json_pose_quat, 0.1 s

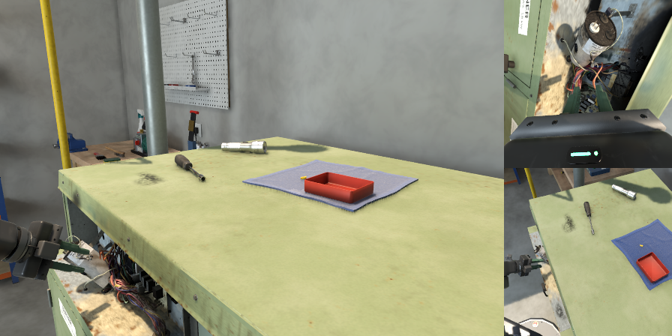R -3 451 1029, 48 67 -57, 7 61 79, 28. Camera 470 -278 1437, -11 96 -25, 99 11 -1
{"arm": {"position": [-0.003, 0.451, 1.029], "rotation": [0.208, 0.142, 0.873, 0.417], "gripper": 0.028}}

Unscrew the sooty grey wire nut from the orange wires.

{"arm": {"position": [-0.003, 0.452, 1.034], "rotation": [0.122, 0.357, 0.810, 0.449]}}
